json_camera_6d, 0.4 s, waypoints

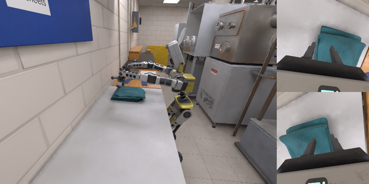R -190 -128 1552, -34 91 23, 8 -22 97, 48. L -213 -21 1309, -31 76 57, 10 -57 82, 48. Base. Camera 1501, 4 -91 -41
{"right": {"position": [-0.190, -0.128, 1.552], "rotation": [-0.936, -0.353, 0.001, 0.083, -0.218, 0.972], "gripper": 0.048}, "left": {"position": [-0.213, -0.021, 1.309], "rotation": [-0.945, -0.309, -0.104, 0.096, -0.569, 0.817], "gripper": 0.048}, "base": [0.000, 0.000, 0.000]}

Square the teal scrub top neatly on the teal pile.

{"right": {"position": [-0.204, -0.073, 1.587], "rotation": [-0.936, -0.351, -0.014, 0.085, -0.265, 0.961], "gripper": 0.048}, "left": {"position": [-0.228, 0.039, 1.332], "rotation": [-0.944, -0.316, -0.091, 0.096, -0.528, 0.844], "gripper": 0.048}, "base": [0.000, 0.000, 0.000]}
